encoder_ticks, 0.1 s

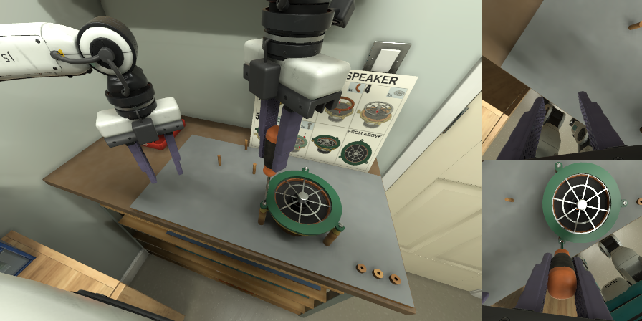R joints 140 3 -116 87 -37 77 111, 389 28 252, 0 0 -100, -70 -71 0, 29. L joints 122 61 -112 120 -74 88 -83, 380 266 150, 0 0 -100, 66 -75 0, 49. Torso joints 385. Base. Head 15 45. Camera 149 21 476, 68 18 -71, 26 -97 0
3641,2079,723,3042,1623,2927,3305,29,3437,2743,776,3413,1209,3053,1102,49,385,0,0,2048,2219,2560

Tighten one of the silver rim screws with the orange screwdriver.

3597,2097,780,3037,1566,2964,3019,19,3437,2743,776,3412,1210,3053,1101,49,385,0,0,2048,2219,2560
